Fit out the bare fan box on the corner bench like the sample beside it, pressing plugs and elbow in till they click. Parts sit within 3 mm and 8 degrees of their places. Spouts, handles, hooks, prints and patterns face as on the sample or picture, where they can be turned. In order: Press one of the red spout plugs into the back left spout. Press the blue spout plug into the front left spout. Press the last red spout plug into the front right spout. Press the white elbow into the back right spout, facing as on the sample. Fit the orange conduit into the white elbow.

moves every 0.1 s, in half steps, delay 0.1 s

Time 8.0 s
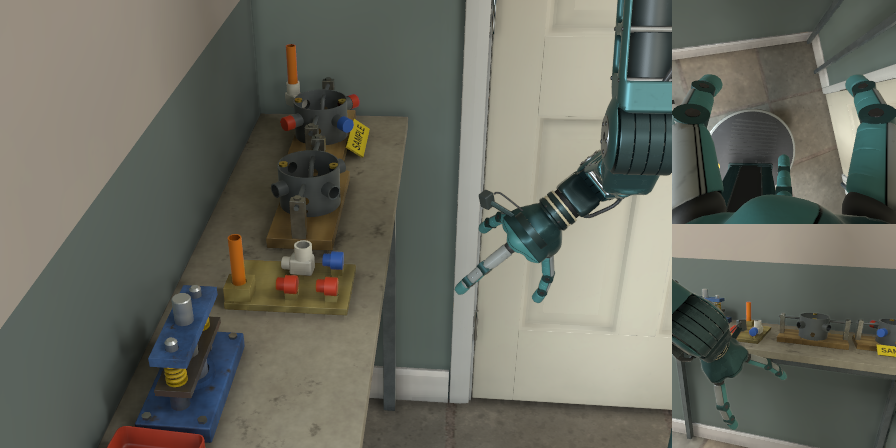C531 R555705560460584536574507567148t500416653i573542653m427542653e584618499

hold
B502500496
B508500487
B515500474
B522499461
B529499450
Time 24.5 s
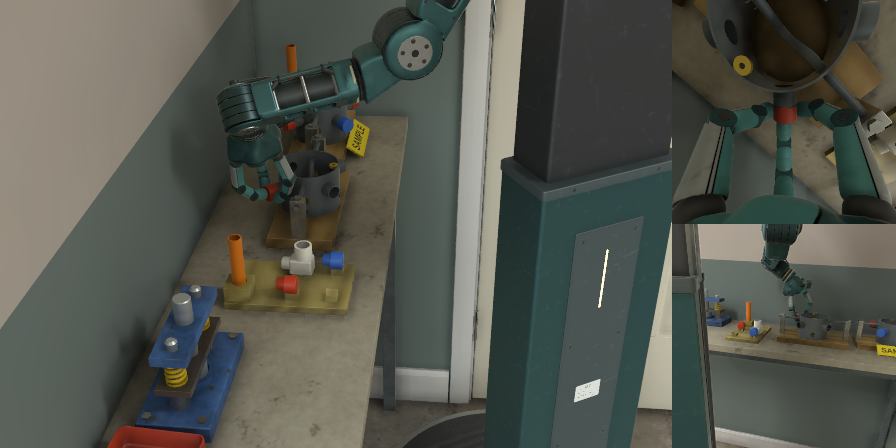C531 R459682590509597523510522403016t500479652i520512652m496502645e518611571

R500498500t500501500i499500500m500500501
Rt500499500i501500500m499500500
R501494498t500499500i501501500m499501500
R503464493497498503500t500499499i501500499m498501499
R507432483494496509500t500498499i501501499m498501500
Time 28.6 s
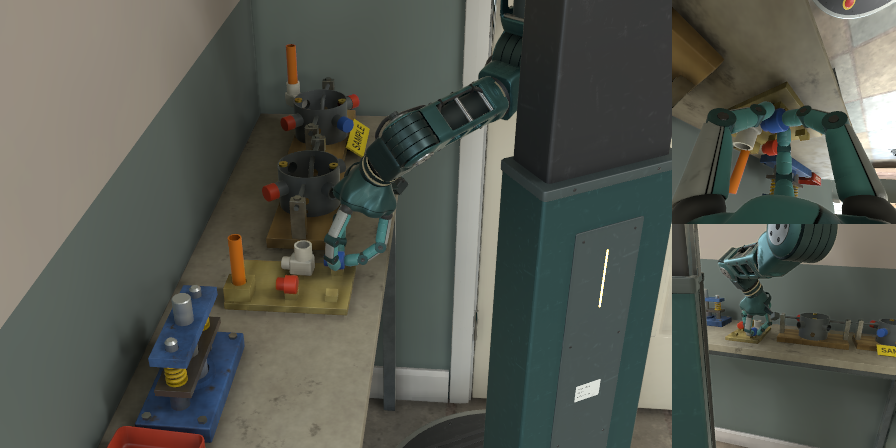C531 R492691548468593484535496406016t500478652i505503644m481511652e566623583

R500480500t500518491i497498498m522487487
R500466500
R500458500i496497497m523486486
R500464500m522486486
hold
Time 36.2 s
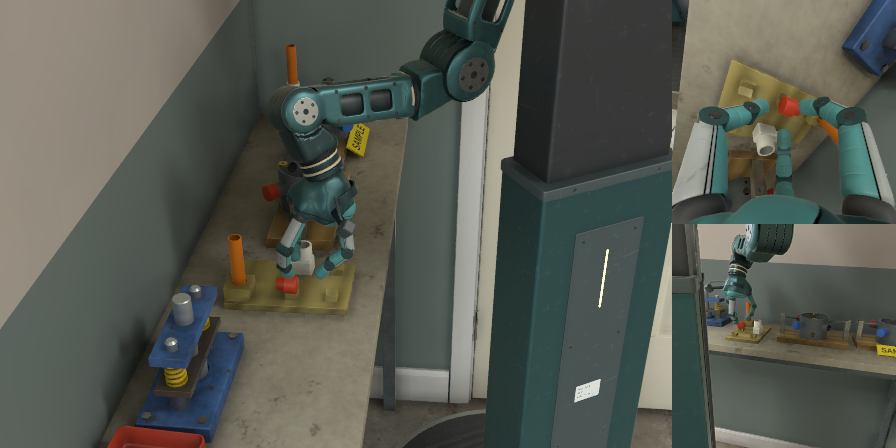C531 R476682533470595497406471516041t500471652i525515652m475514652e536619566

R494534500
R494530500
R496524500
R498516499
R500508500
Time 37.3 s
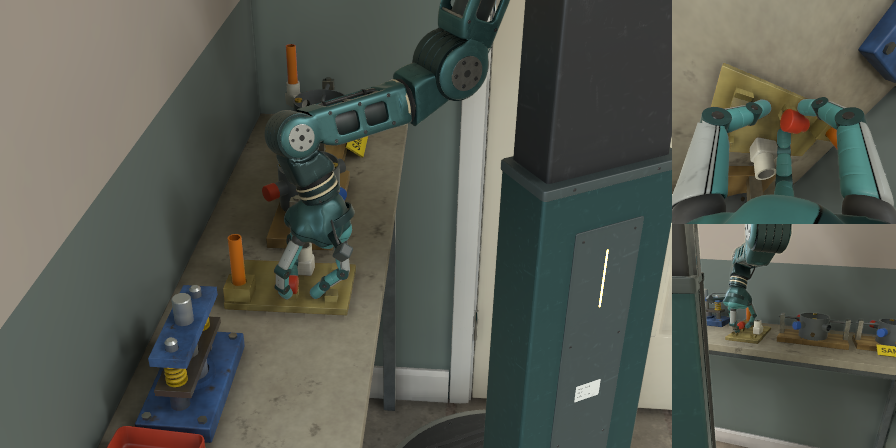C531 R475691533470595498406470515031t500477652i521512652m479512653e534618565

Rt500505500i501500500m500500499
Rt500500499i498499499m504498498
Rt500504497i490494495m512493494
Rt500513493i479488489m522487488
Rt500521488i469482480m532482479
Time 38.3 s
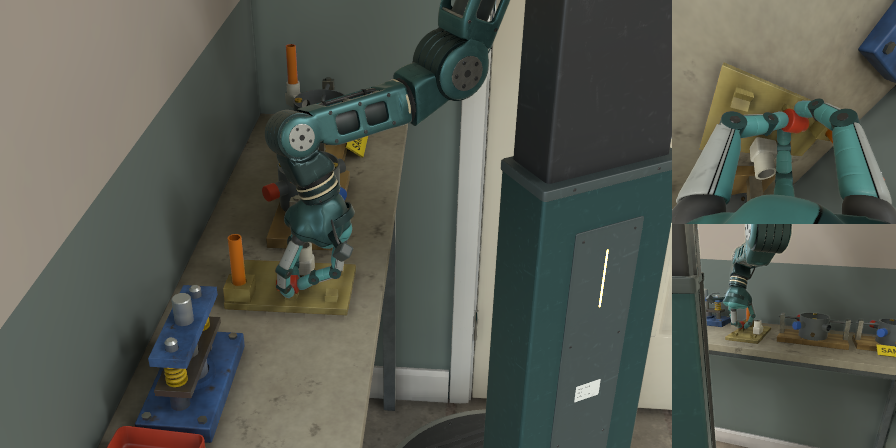C531 R475691533470595498406470515014t500497645i520512652m482510652e534618565

R500472500m534481475
R500462500i465481475m534481475
R500460500
R500474500i465481475
Ri465481475m535481474
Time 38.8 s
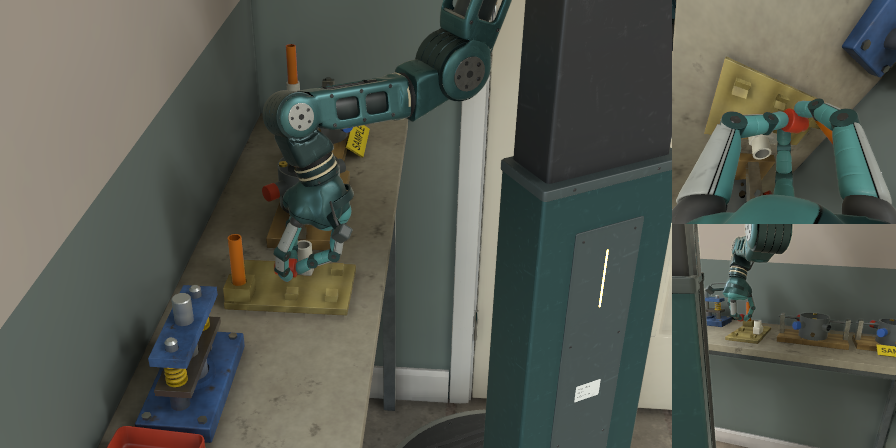C531 R475683533470595498406470515014t500497645i520512652m482510652e535618566

R500498500i465481475m535481474
Ri465481475m535481474
R502496501i465481475m535482475
R502470505498498510500i465481476m535482475
R506444513496496522500i465481475m535482475
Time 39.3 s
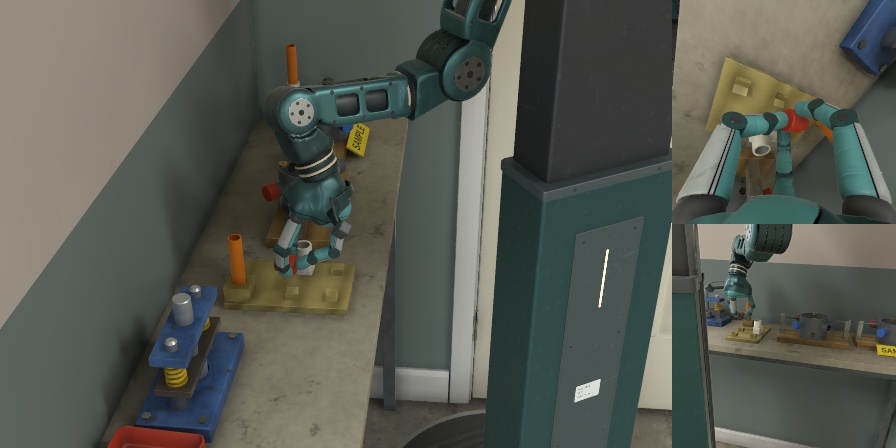C531 R475680533467594497406468514014t500497645i520512652m482510652e537619567

R512442529496490531500i464481475m535482475
R518454546498484532500i464481475m535482475
R521470560500482532500i464482475m535482475
R523484572505482532500i465482476m535482475
R529494585509482527500i465482476m535482475
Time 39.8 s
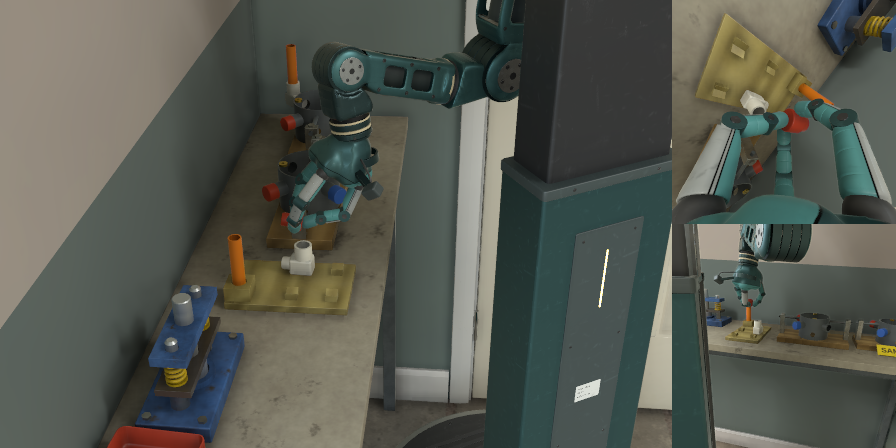C531 R479669546443581489418442503014t500497645i520512652m482510652e557624577

R531500596513480522500i464482475m535482474
R531502601520480510500t500506496i464482475m535482474
R532500603524480499500i464482475m535483474
R531500605525480491500i464482475m535483475
R529500604525480486500i464482475m535483475
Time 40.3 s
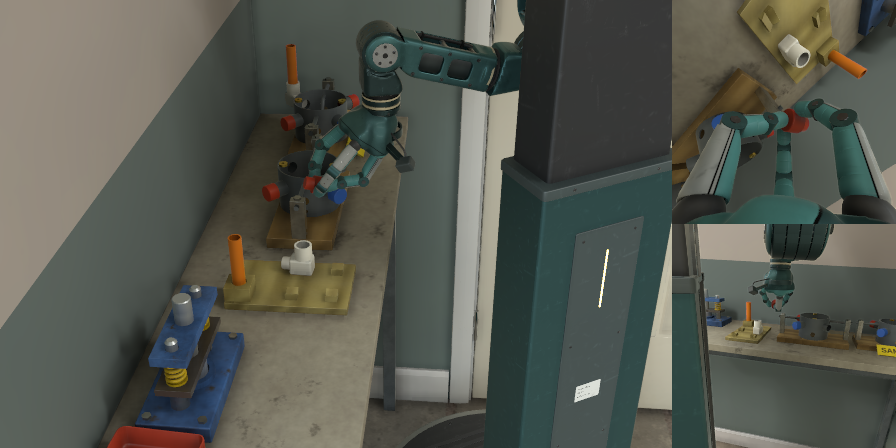C531 R487668574439579490424439477014t500497645i520512652m482510652e574623580

R529500604525480486500i464482475m535483475
R531502605523480490500i464483475m535483475
R531500605522480494500i464483475m536483474
R531500605522478494500i464483475m536483474
R530502602520478493500i464483475m536483474
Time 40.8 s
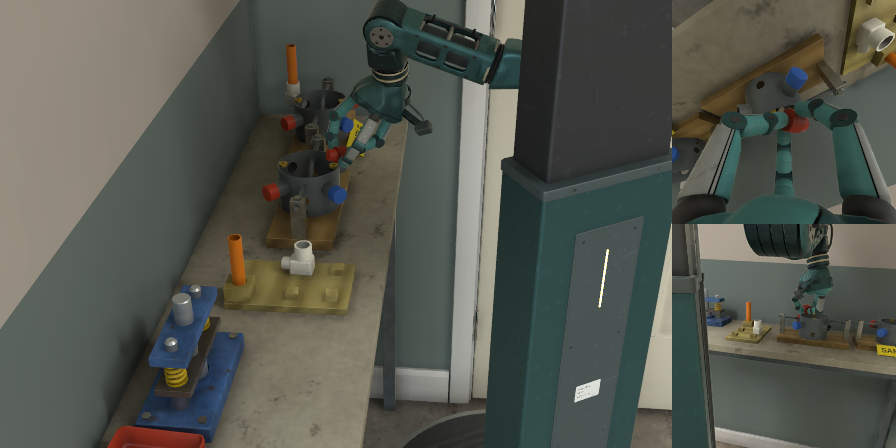C531 R496668602448585495427453450014t500497645i520512652m482510652e575622575

R525506594517480490500i464483475m536483474
R518516578515482489500i464483475m536484474
R512526561513486490500i464483475m536484475
R504540538509490493500i464483475m536484475
R500552517506494496500i464483475m536484475
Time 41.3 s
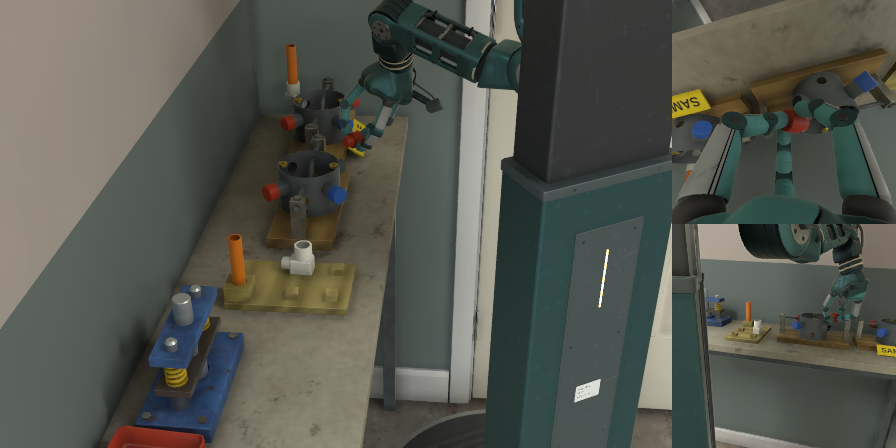C531 R501674621455590498433465434014t500497645i520512652m482510652e570623574

R499548504503496497500t500506497i464483475m536484474
R497534497i463483475m536484474
R493520495i463483475m536484474
R491510494i463483474m536484474
Ri463483474m536484474
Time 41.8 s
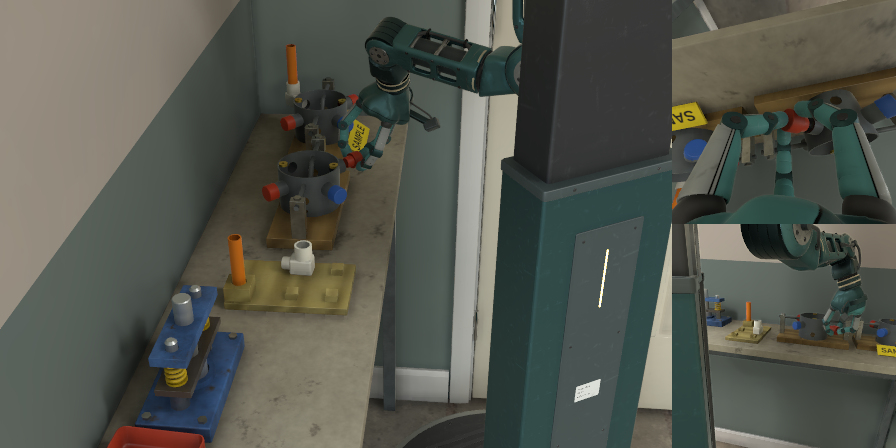C531 R500683620457590498434467433015t500497645i520512652m482510652e569623574

R498500499i463483474m536484474
Ri463483474m536484474
Ri463484474m536484474
R500500500501500498500i463484474m536484474
R498500499i463484474m536484474
R495500496503502497500t500505497i463484475m536484475
R493500495i463484475m536484475
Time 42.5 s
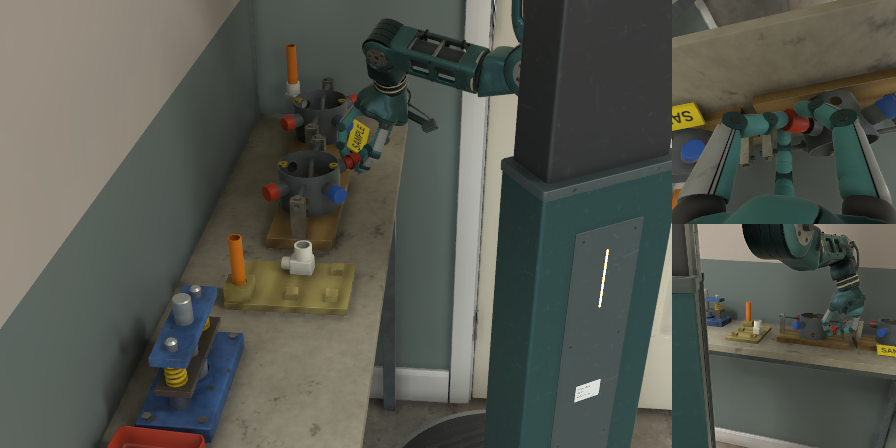C531 R500683620458591499433468433015t500497645i520512652m482510652e569623575

R493500495i463484475m536484474
R492500493i463484475m536484474
R488500491i463484475m537484474
R487500490i463484475m537484474
R487500490i463484475m537485474
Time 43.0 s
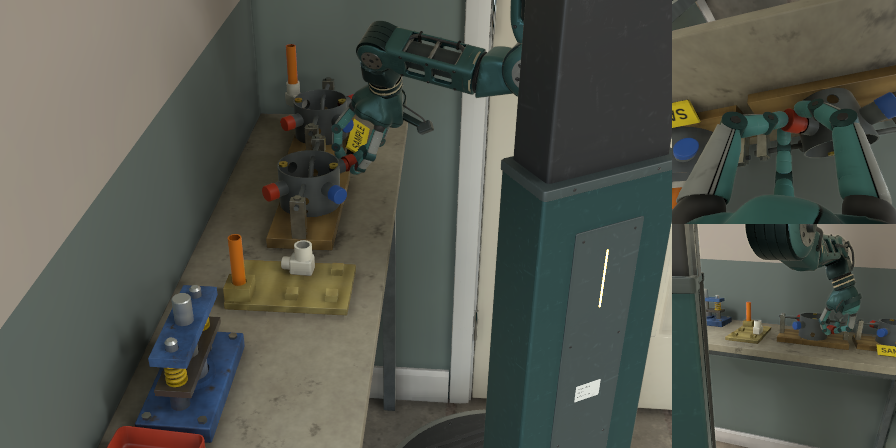C531 R497683618458591500433469433015t500497645i520512652m482510652e568623576

R484500487i463484475m537485474
R479500483i463484475m537485474
R473500481i463484474m537485474
R473500481t500510493i466480476m534481475
R480500486
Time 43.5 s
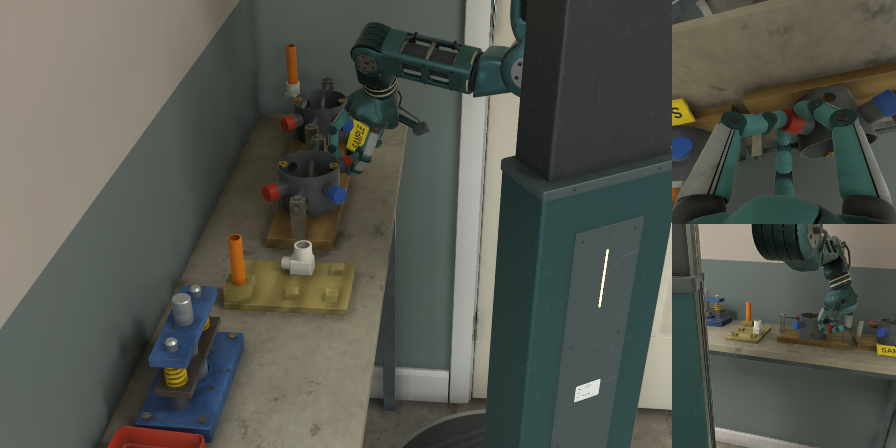C531 R496683617459591501431471433015t500495646i520511652m482510652e567623577

R490500494
R498500499
R503500503
R505500504t500509494
hold
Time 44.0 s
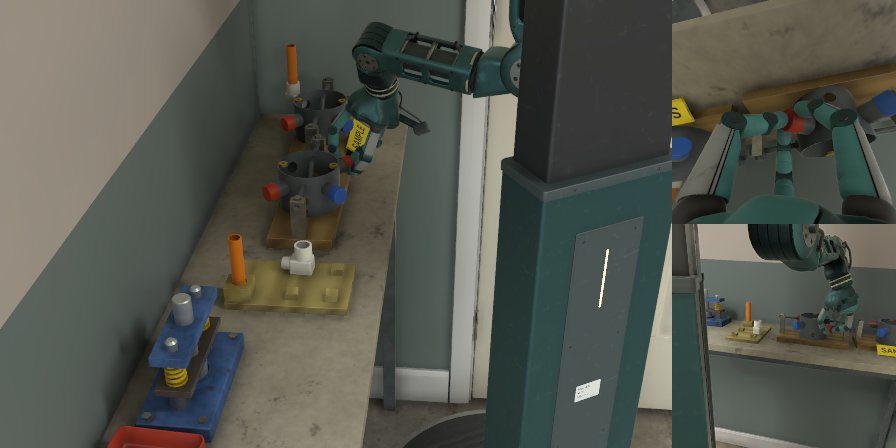C531 R496683618458591500433469433014t500497645i520511652m482510652e568623576

Rt500508495
hold
Rt500506496i473485484m527485483
R502500501t500502499i490494496m510494496
R500500500t500499500i501500500m499500500
R498500499t500499500
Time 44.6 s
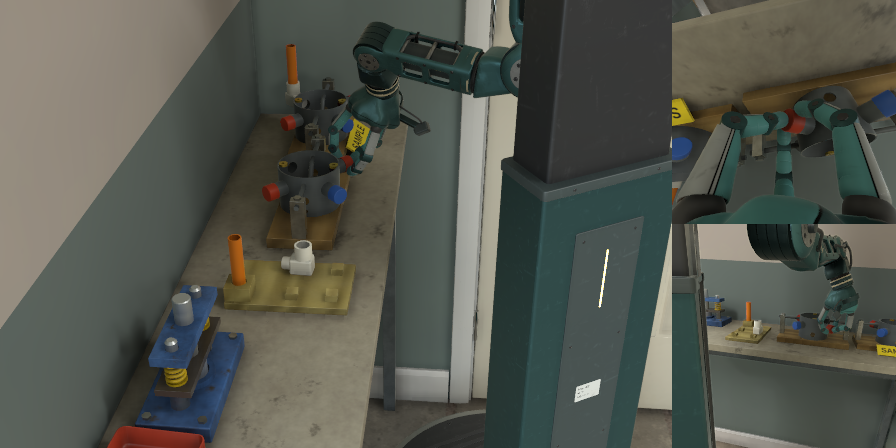C531 R496683618458591500433469433016t500496645i521512653m482511653e568623576

R499494497t500498500i501501500m499501500
R504466491497506503500t500498500i501501500m499501500
R507436477493512506500t500491502i504502500m496502500
R500440451487520510500t500483505i505503500m494503500
R487462426485526511500t500482506i503502500
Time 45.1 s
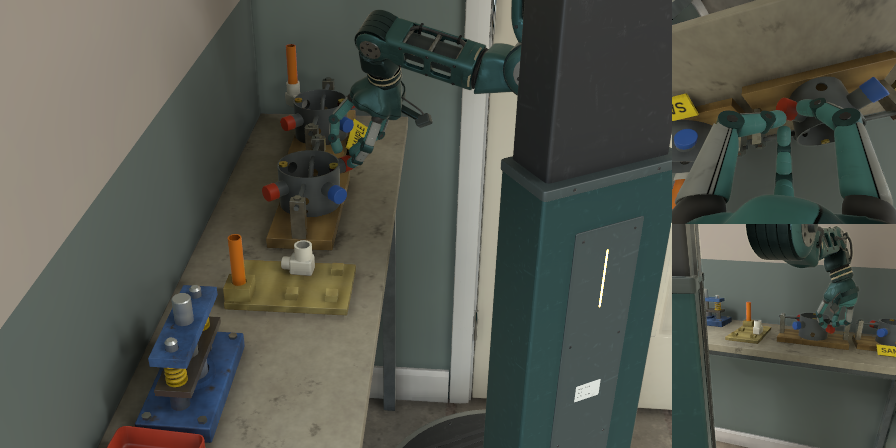C531 R497674614455590500429465438025t500490646i524514653m478513653e571623575

R476484413481528510500t500486505i500500499
R470496408478530511500t500492503m499500500
R468502408477530510500t500495501
R470502408475526509500
R471502411472524510500
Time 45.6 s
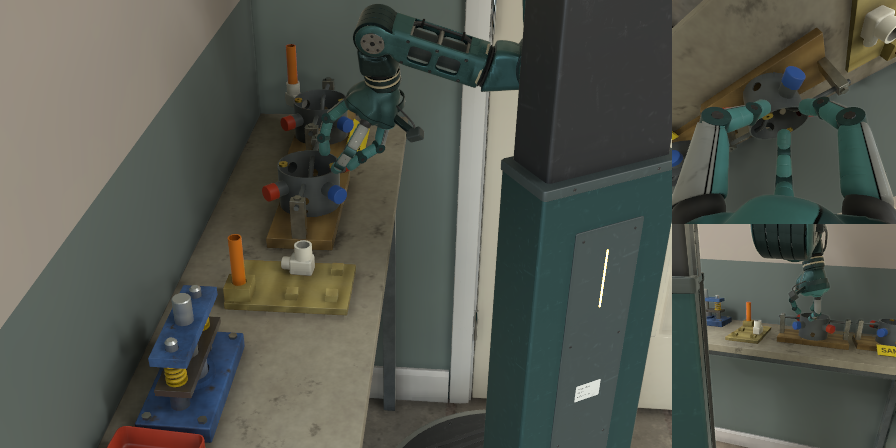C531 R490670590447584498421449467041t500472652i525515652m474515653e571623578

R473502412472524510500
R472502414471524508500
R470502413471524502500
R469502415473524491500
R470504419474522483500
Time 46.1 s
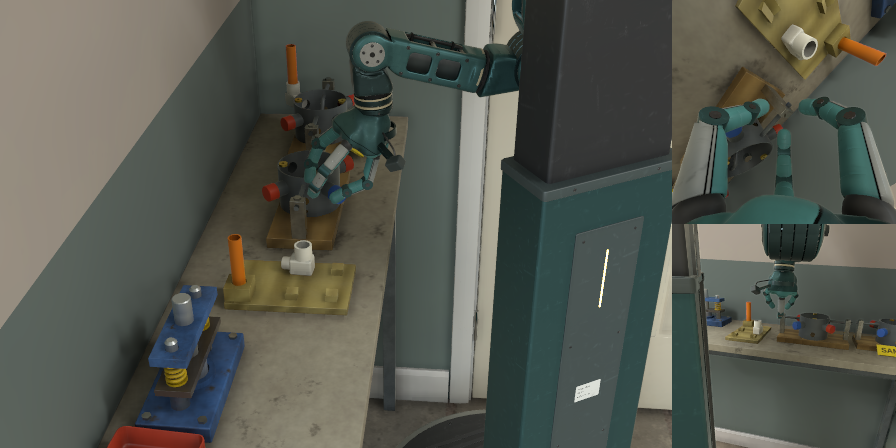C531 R483670566441580491419441499042t500471652i525514652m474515653e565624580

R472512431479520477500
R477522444483516474500
R484538459488512476500
R491546475491510479500
R496530490
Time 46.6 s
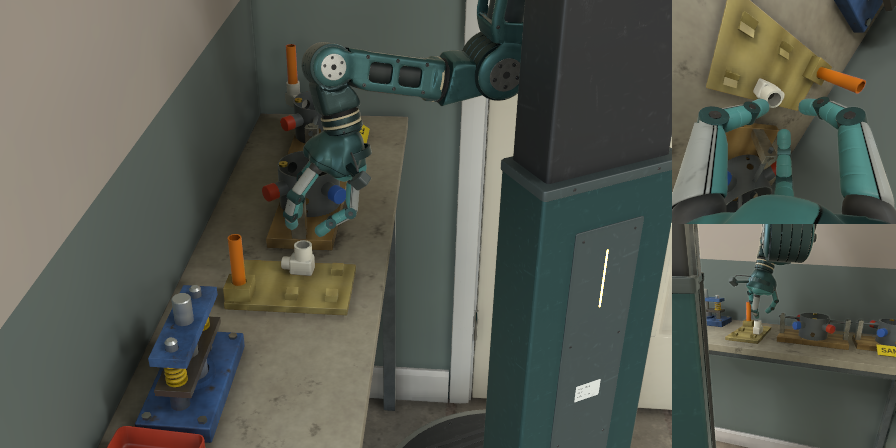C531 R477677551457590487411460521042t500471652i525514652m474515653e549623576

R499510497497502497500
hold
hold
R500510500509500493500
R498522499517502483500
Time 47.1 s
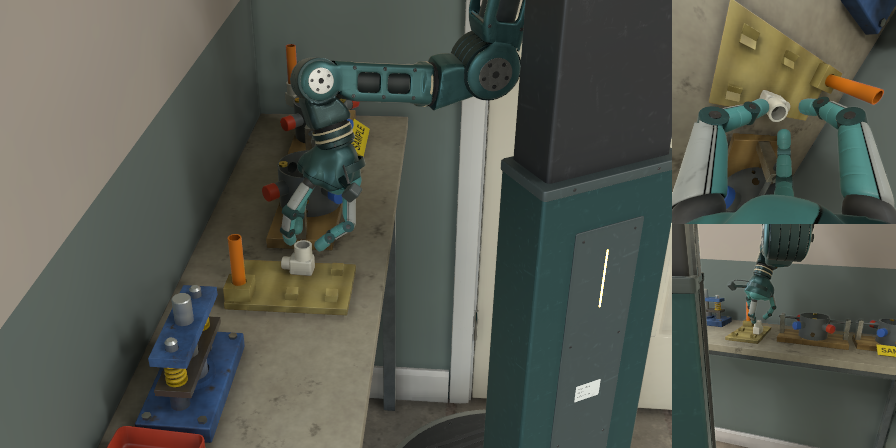C531 R477680550461591487410464523042t500471652i525514652m474515653e547622576

R497528497521502480500
R496530499520502482500
R498532499516502487500
R500530500510502491500
R503524499505502493500
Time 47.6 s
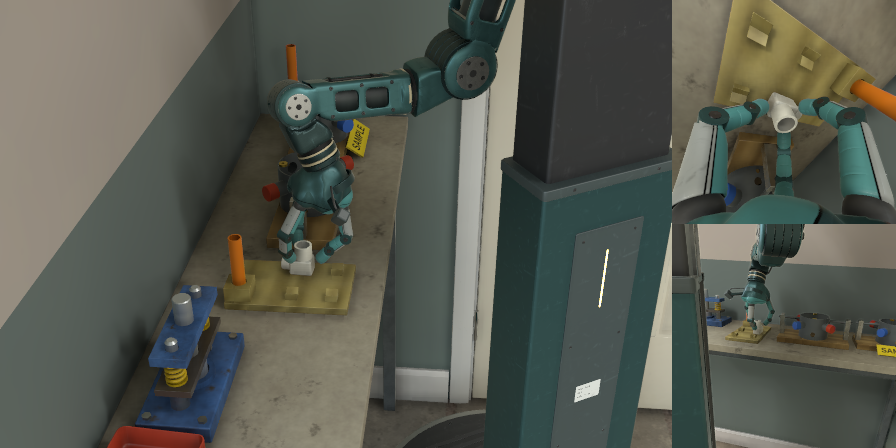C531 R477688550475597503405475520042t500471652i525514652m474515653e537619571

R502518501
R502512501
hold
hold
Rt500502500i498499500m503498499
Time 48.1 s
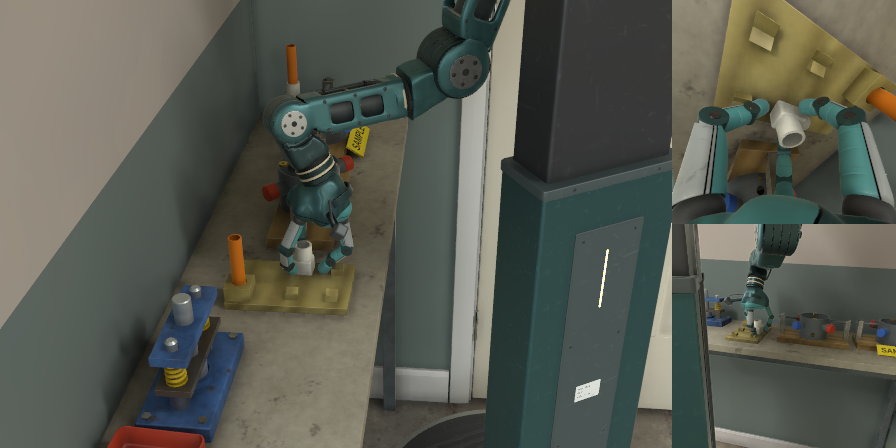C531 R477692550477597505405476520042t500471652i525514652m475515653e535619571

Rt500504500i496498500m505497499
hold
Rt500504500i496498500m504498500
Rt500504500i496498500m504498500
Rt500504500i501500500m499500500
Rt500504500
